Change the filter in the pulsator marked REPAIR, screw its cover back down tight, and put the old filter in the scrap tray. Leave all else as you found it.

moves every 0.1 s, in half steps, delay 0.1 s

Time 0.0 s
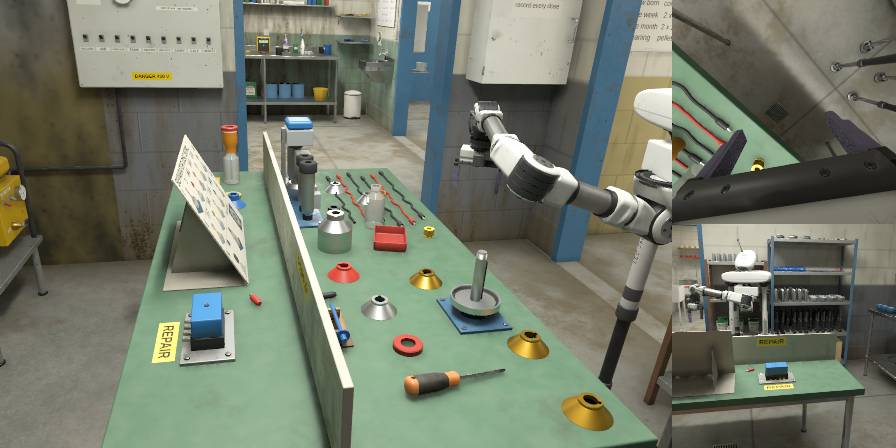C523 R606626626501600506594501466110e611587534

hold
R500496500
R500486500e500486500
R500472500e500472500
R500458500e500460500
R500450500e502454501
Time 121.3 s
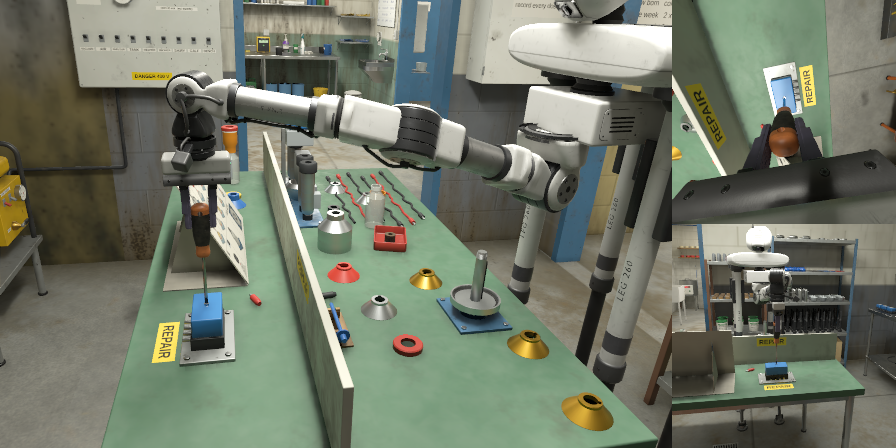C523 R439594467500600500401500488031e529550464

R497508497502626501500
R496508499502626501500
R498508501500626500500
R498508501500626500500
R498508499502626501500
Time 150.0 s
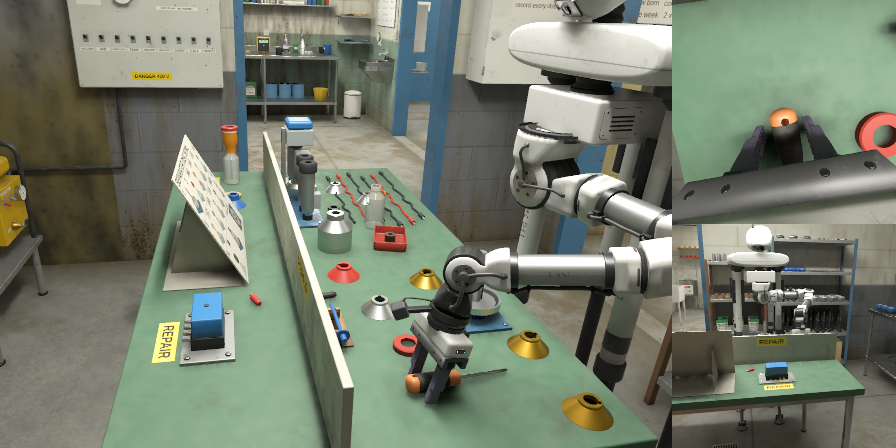C523 R538653431478597492467500594052e639580419

R502488501
R506474502
R512452503
R515434504500500500508
R513420506
R509420504
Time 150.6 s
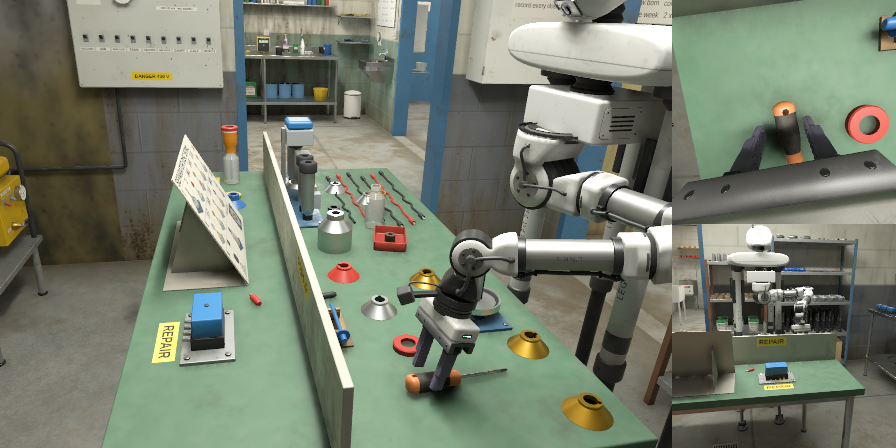C523 R540644432478597492467500594052e642574420

R506436502
R504458501
R502480501
hold
hold
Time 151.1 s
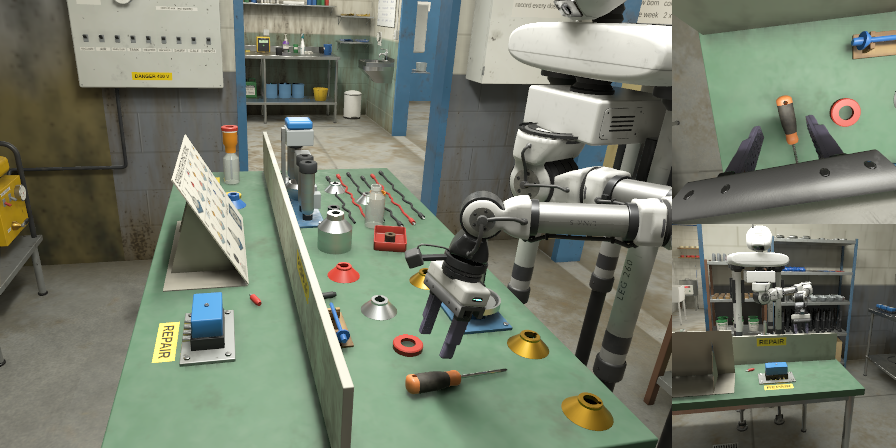C523 R542630432478597492467500595060e644567422

hold
hold
hold
hold
hold
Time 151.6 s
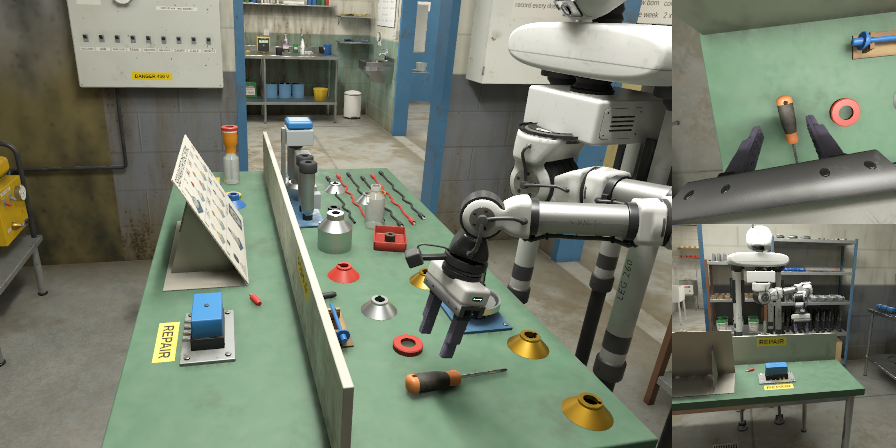C523 R542630432478597492467500595060e644567422

hold
hold
hold
hold
hold
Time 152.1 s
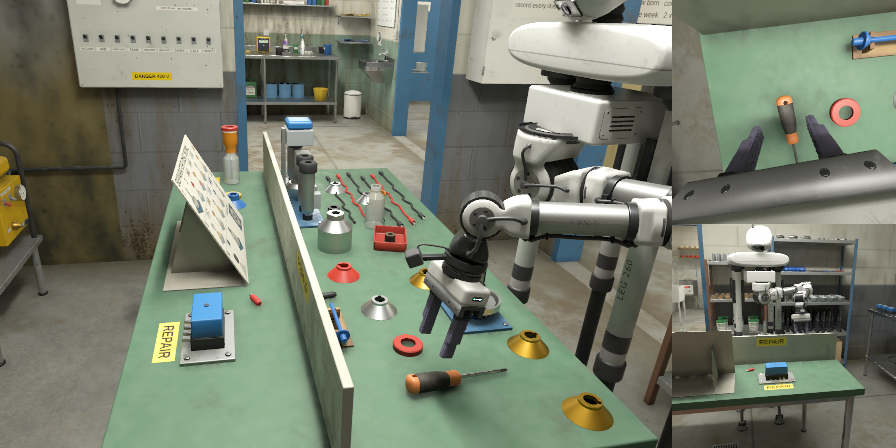C523 R542630432478597492467500594060e644567422

done
